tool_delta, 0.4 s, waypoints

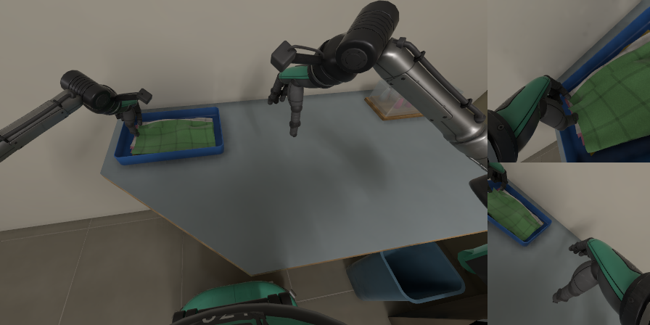R 95 292 364, -8 100 -2, -30 0 95, 96, tips 15 -12 123, 21 104 125, 4 106 125, -13 106 122, -28 104 102. L -325 429 461, -7 100 -1, 12 0 -99, 20, tips 15 -22 124, 15 -71 125, 6 -43 74, -10 -40 66, -21 -39 60. Base. Head -9 46. Camera 471, 1 80 61, 100 -2 0

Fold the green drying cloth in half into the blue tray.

R500500500t500500500i500502499m500500500r500500500l500499500 L500500502500500500493t500494499i500506499m500500498r500500498l500500498 B500500500 E499500
